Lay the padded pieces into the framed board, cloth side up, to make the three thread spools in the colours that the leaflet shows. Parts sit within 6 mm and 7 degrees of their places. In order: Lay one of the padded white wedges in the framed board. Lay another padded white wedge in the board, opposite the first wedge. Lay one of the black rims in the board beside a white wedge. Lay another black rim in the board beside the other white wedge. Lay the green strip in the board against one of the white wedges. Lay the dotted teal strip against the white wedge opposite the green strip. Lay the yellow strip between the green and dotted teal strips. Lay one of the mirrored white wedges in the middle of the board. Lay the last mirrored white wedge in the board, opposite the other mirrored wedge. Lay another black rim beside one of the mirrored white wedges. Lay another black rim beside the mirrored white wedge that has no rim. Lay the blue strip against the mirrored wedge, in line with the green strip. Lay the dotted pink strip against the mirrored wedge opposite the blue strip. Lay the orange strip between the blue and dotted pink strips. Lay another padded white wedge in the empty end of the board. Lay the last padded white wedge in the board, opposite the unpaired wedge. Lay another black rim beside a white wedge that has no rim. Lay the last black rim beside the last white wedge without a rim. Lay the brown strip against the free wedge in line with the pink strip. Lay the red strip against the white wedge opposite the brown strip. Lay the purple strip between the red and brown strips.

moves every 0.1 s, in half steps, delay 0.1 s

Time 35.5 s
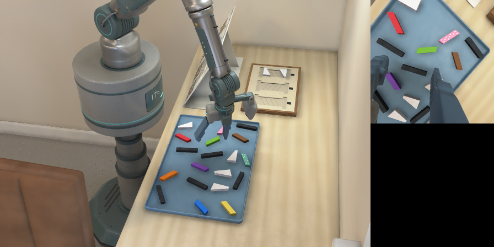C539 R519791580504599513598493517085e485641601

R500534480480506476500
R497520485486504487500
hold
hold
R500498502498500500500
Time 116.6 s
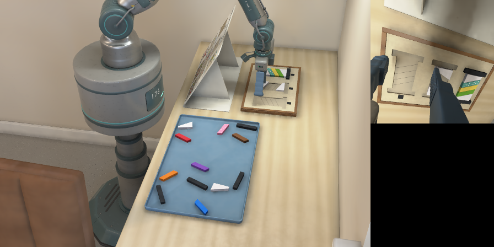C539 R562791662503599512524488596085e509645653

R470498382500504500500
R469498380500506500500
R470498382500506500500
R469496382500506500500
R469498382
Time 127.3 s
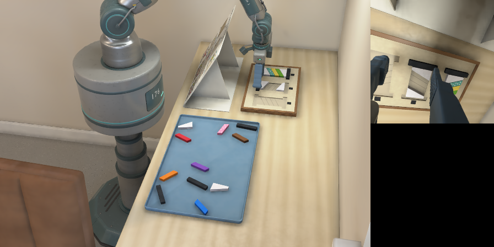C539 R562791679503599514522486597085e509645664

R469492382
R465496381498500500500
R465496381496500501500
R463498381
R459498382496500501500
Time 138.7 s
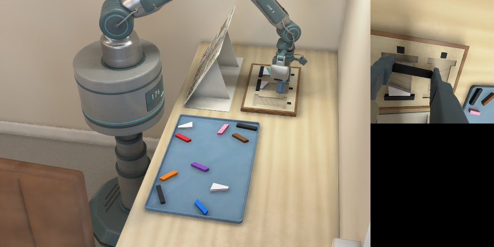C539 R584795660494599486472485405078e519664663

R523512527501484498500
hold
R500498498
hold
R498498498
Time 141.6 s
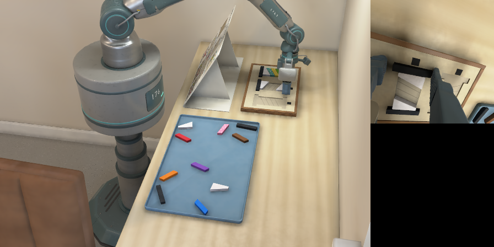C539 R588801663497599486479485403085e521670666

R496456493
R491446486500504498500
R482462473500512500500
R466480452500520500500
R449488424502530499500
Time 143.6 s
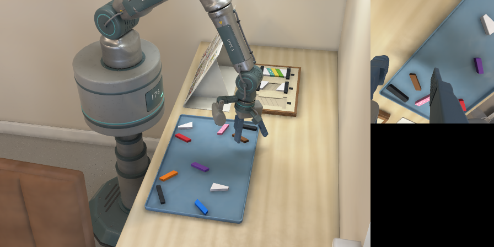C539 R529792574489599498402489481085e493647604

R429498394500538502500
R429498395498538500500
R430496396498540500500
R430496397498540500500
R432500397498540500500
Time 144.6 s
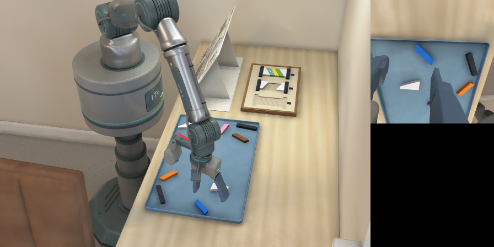C539 R493795520491599507414489550085e469661573

R492504491
hold
hold
hold
hold
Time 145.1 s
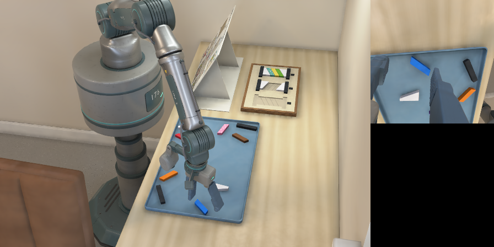C539 R492796517491599506416489554085e468662572

hold
R500496504
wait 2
R499498503
hold
R499498503500500500477
R498506504
R496514505
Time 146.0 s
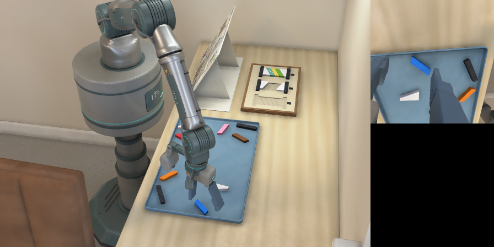C539 R492796517491599506416489554075e468662572

R498518504
R498518501
R499516503
R499514503
R499510503
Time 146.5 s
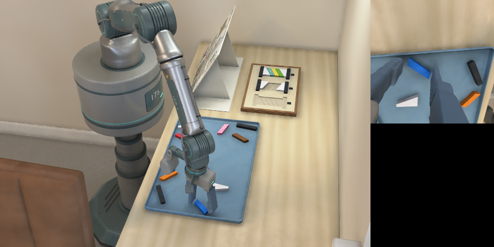C539 R492802518491599506416489554062e469666571

R498508501
R498504501
hold
hold
hold
R499496503500500500491
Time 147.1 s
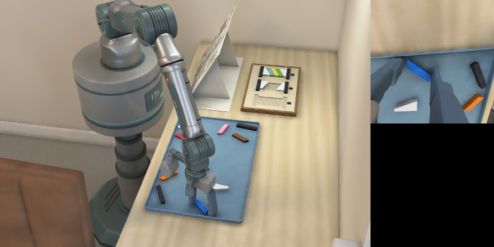C539 R492804518491599506416489554062e469667570

hold
hold
hold
R499484503
R499458503
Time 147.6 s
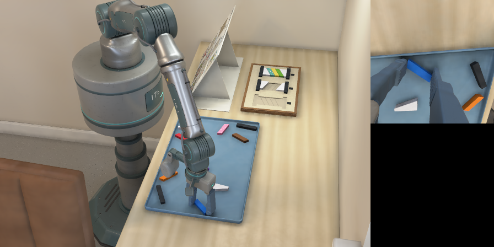C539 R492803518491599506416489554054e469666570

R502446511498496501500
R511456524498490501500
R525472548500482500500
R541480573502472499500
R551486595500466500500
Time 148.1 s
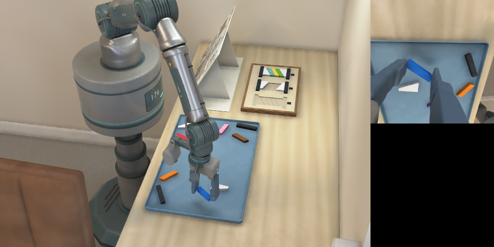C539 R497794527490599505410489542054e472656578

R557490604500464500500
R556494607501462502500
R555496604502462499500
R557498604502464500500
R557498605502464500500
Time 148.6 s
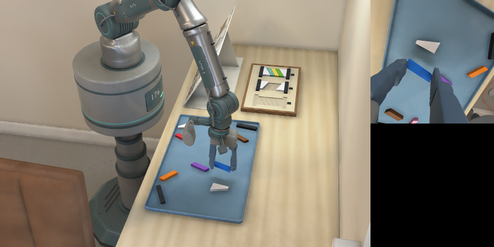C539 R513793555489599501401489509054e484648593

R559498605502464500500
R558498605502464500500
R557498605500464498500
R558498606500464498500
R559498605502464498500
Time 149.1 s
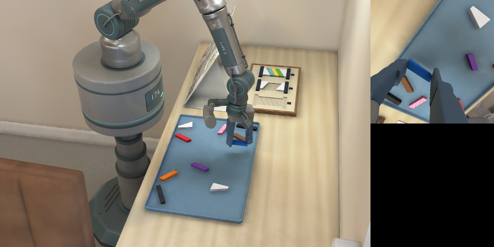C539 R529793583489599497404489475054e496645611

R557498604502464501500
R558498604502464501500
R558498605503464499500
R557498605503464499500
R557498604501464498500
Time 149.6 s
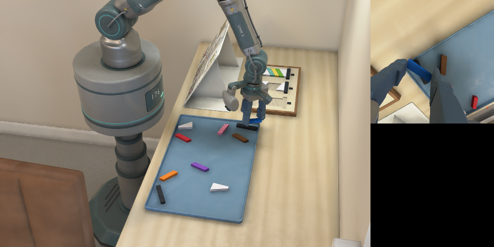C539 R545793611490599494418488444054e506645630

R559498604501462498500
R559498603501462498500
R558498603501464499500
R557498602503464500500
R558498602503464500500
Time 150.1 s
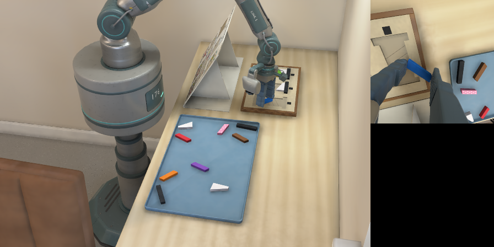C539 R562793639493599491443488419054e512649649

R558500603502464499500
R557506601502464499500
R554508596502464499500
R545512579502468499500
R530516555501478497500
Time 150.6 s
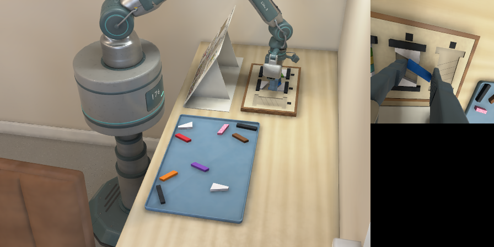C539 R577795665495599489473488405054e516659666

R517514528501488498500
R505504511
R500498500502498500500
hold
R498498498
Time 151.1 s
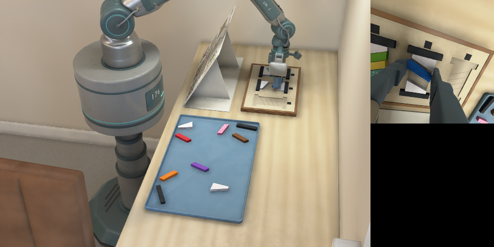C539 R579797669496599489478489403054e518662668

R496498499502500498500
R493498495
R492498494502498498500
R497500495
R498504498
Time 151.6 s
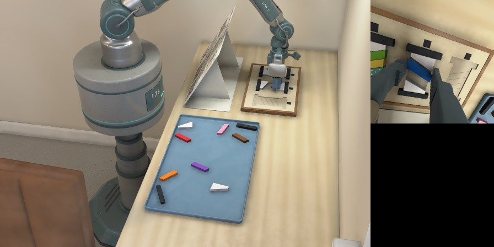C539 R579798668498599490479490403054e517661667

R498508500
R498508500
R498508498
R498508498
R498504500
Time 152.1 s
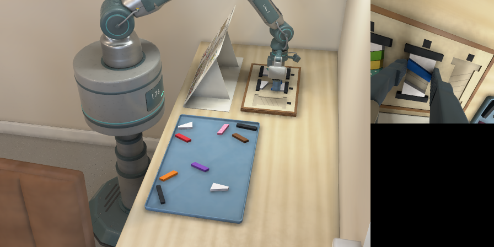C539 R579801668498599490479490403054e518663667

R500502502
hold
hold
R500498500500500500531
hold
hold
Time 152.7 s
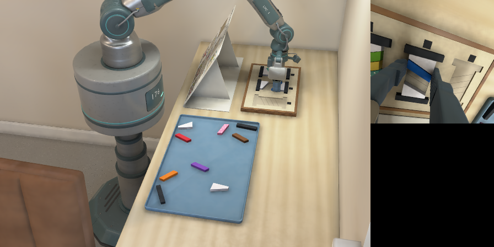C539 R579801669498599490479490403056e519664667

hold
hold
hold
R498494500
R497474497
R494446493500502502500
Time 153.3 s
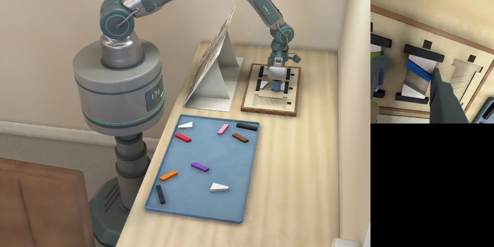C539 R579801669498599490479490403085e518662667

R487428486498514519500
R476426483494528538500
R465434476490548542500
R456446468487566536500
R449464461482576524500
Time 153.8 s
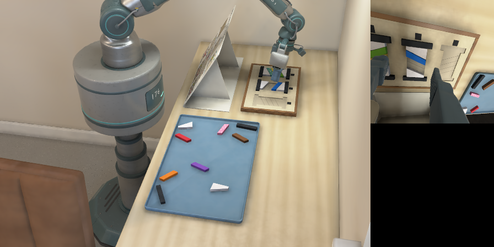C539 R574784664472595490458478412085e518661663

R449482457480578513500
R449492457478578506500
R452496458477576502500
R453498458477576500500
R454496460477576499500
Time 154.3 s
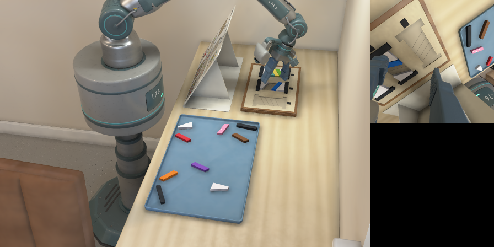C539 R561781653460592498414462467085e516656654

R454496460477574501500
R454498459478574502500
R454498458478576503500
R456496459478576502500
R454498459477574501500
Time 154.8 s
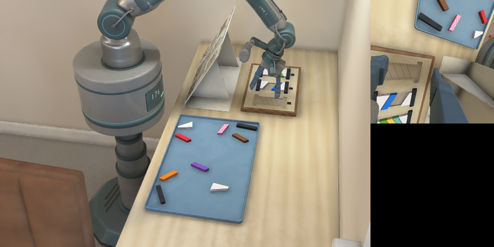C539 R549781642461592508417462540085e511648644

R454498459477574503500
R454498459476574505500
R456496459477574505500
R456498459479574504500
R457498458477576503500
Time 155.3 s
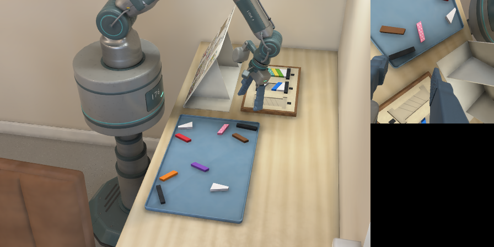C539 R538781631466593514466474590085e504642635

R454498457476576506500
R455498458478574508500
R456502460478574505500
R455508459476574503500
R458522460476574494500
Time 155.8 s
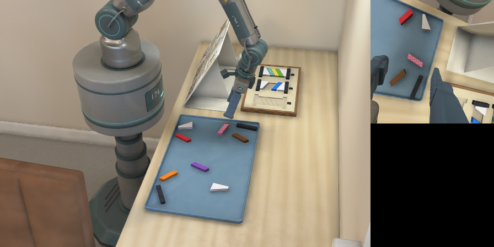C539 R526781620473595517536494593085e497637626

R465538461475574483500
R477548472477558472500
R490552482480538465500
R495542490482522469500
R497520495
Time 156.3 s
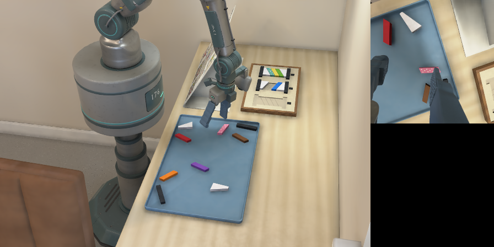C539 R520793612500600507578496563085e495637620

R498504499
hold
hold
hold
hold
R497498500
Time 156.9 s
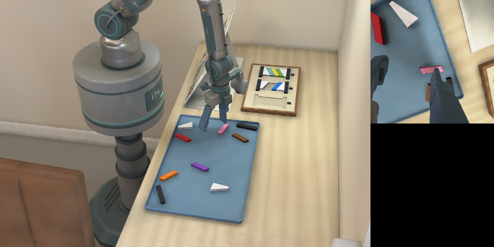C539 R519795611504600504579495562085e495637620

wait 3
R499516502
R499532502498500499500
R500532500
R499522502
R499516502
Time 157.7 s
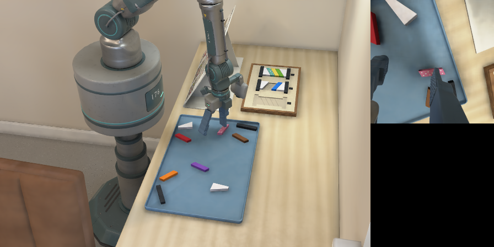C539 R520800611504600503579495562085e499643619

R499514502
R499508502
hold
hold
R498504499
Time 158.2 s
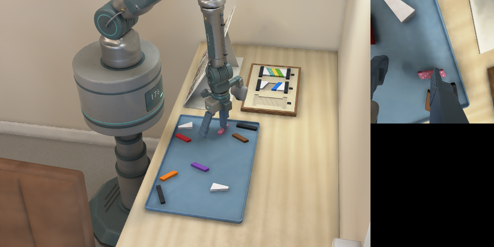C539 R520802611504600503579495562085e500644618

R498502493
R498502486
R497504478
R498504473
R498504470
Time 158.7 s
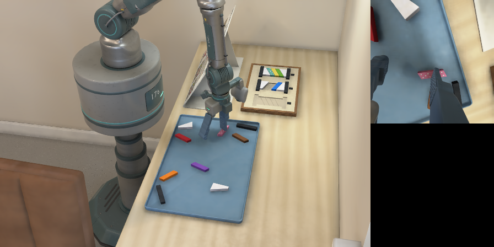C539 R520802608504600503578495562085e499644616

R497504472
R498504473
R498504473
R498504473
R498504473
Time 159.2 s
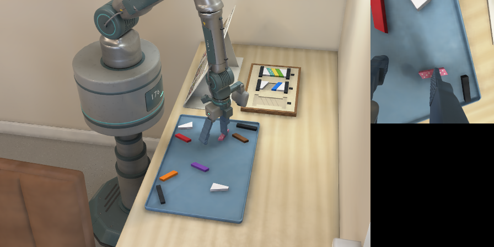C539 R520802601504600503578495562085e497645611

R498504470
R498504470
R498504473
R498504473
R498504473
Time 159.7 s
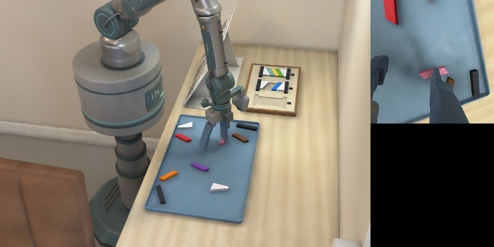C539 R520802594504600504579495562085e495646607

R500504474
R500504474
R499504479
R498502486
R501502493
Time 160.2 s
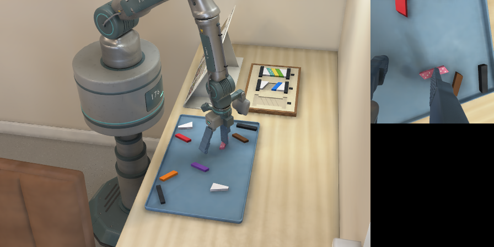C539 R520802589504600504578495562085e494646605

R500500497
R498488499
R497478500
R498480503
hold
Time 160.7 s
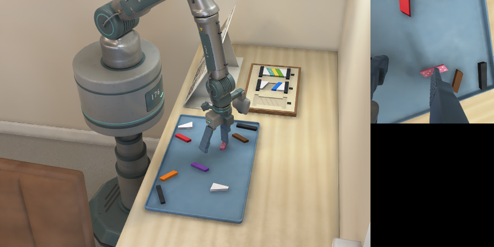C539 R520799589504600503579495562085e492644605

hold
hold
R499486502500500500476
R499474502
R499474504501488498500
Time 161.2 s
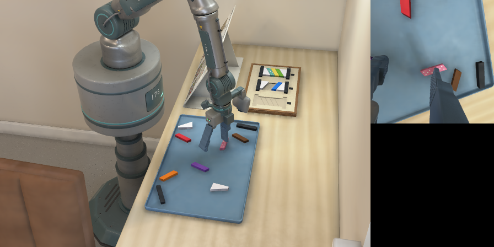C539 R520797589504600503579495562079e491642606

R498482509501474498500
R497486516501456498500
R498488520501440499500
R497492524503432500500
R497498524504430499500
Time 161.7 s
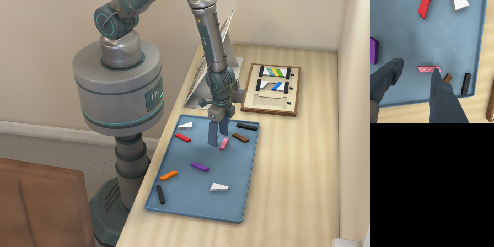C539 R520794593503600506545493589061e490640609

R498502523504430500500
R497504522504434499500
R497506517504448499500
R497508512504466500500
R498506506502484500500
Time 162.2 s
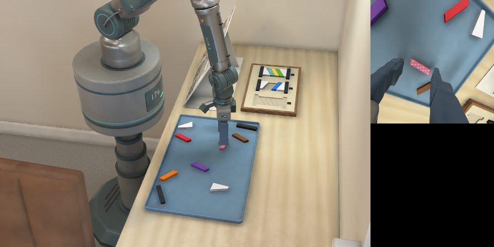C539 R519796597499599510494489599061e492641609

hold
hold
R500498502500500498500
hold
R498498502500500500500
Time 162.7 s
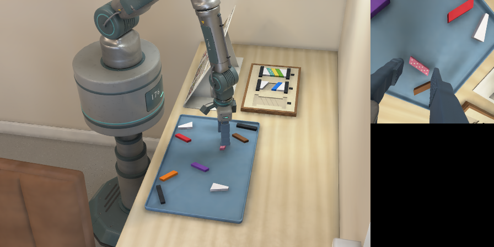C539 R519796597499599511491489599061e493642609

hold
hold
R500516500
R498532500
R498530500
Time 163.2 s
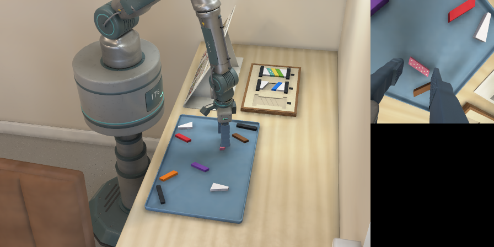C539 R519800597499599511491489599061e494645608

R498518500
R498512502
R500510502
hold
hold
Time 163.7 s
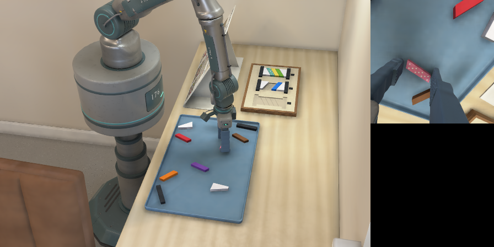C539 R519804597499599511491489599061e496648607

hold
R498498502500500500492
R498498502
hold
hold
R498482502
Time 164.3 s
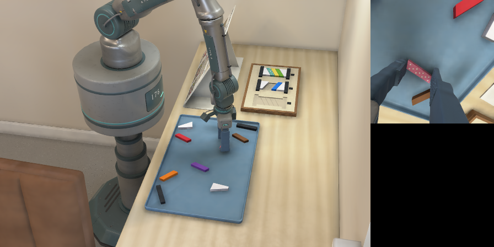C539 R519804597499599511491489599055e496648607

R498458502
R503438512505500508500
R508428527516502527500
R522430550517506540500
R538440577513508541500
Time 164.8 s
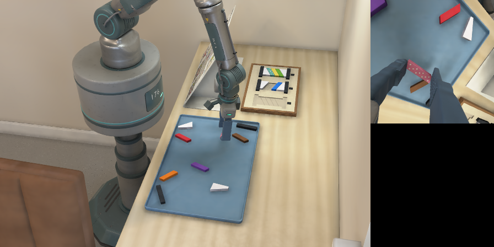C539 R522789603484597519496480598054e495641613

R551458600504508532500
R560478608497508520500
R563490609492508510500
R563496608490510504500
R563498608488510502500
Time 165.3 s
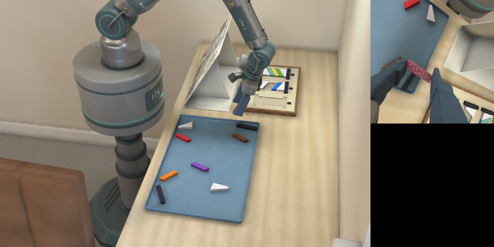C539 R538783630469593518508484598055e505643633

R564500609488508502500
R565500609490508500500
R566500608490510499500
R566500608492510497500
R565506609492510497500
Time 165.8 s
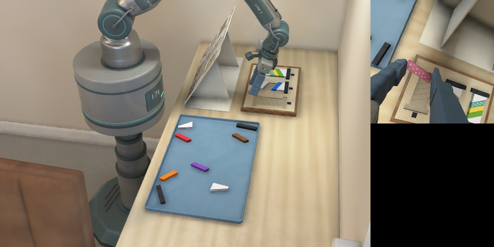C539 R556783659469595510516495599055e512650654

R566516606492510489500
R566532600496510476500
R555548585501508463500
R542562563507506454500
R526552535508504459500
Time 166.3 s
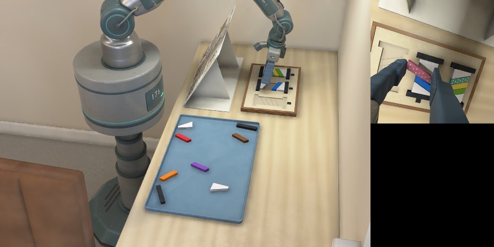C539 R572794683492599509522493597054e515656669

R510524510503502477500
hold
hold
R498498500
R498498498502500498500
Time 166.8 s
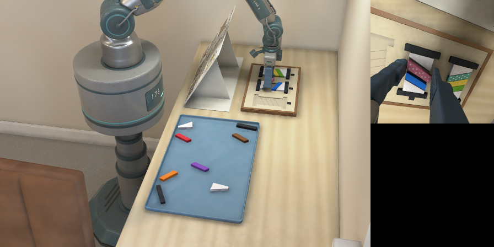C539 R573797685502599510522490597055e515656669

R493500497
hold
R496502499500500498500
R498504498
R498508498
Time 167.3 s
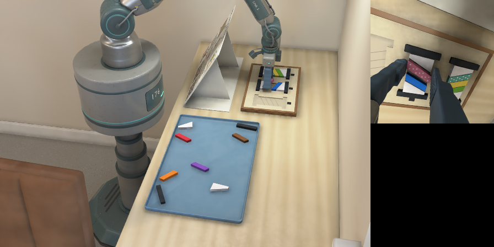C539 R573798684504599510522489597054e515656669

R498508498
R498508500
R498506500
R498504498
R495502497
